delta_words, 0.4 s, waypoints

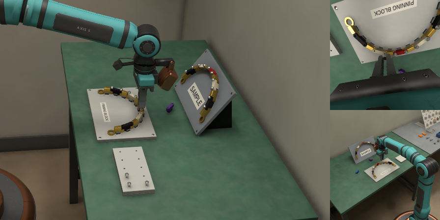R 9 953 1530, 0 100 0, -22 0 98, 10. Camera 1027, 5 54 84, 100 -9 0

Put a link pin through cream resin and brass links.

R down 2 near 1 tipaway 0 close 10
